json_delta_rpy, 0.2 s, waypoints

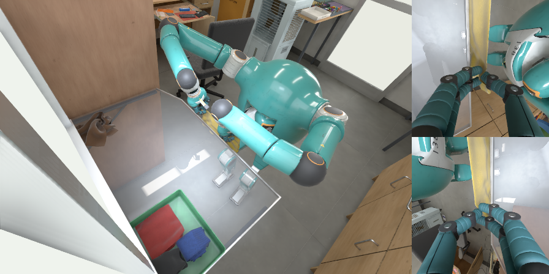R 293 -209 933, -47 3 -88, 88 -9 -47, 0, tips 0 -5 145, 12 5 147, -12 -3 144. L 305 -21 926, -46 4 -89, -88 9 46, 0, tips 0 8 146, 12 -5 147, -12 -4 147. Base. Camera 814 228 1574, -50 -38 -78, -71 69 12

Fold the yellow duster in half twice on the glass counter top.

{"right": {"position": {"x": 48.9, "y": -4.7, "z": -13.5}, "rotation": {"roll": -0.1, "pitch": -2.0, "yaw": -0.1}, "thumb": {"thumb_x": 0.0, "thumb_y": 23.2, "thumb_z": -13.9}, "index": {"index_x": 0.0, "index_y": -19.4, "index_z": -10.2}, "middle": {"middle_x": 0.0, "middle_y": -11.9, "middle_z": -6.9}}, "left": {"position": {"x": 48.8, "y": -4.7, "z": -13.5}, "rotation": {"roll": -0.5, "pitch": -1.9, "yaw": -0.2}, "thumb": {"thumb_x": 0.0, "thumb_y": -25.7, "thumb_z": -14.7}, "index": {"index_x": 0.0, "index_y": 19.0, "index_z": -9.9}, "middle": {"middle_x": 0.0, "middle_y": 20.1, "middle_z": -10.7}}}
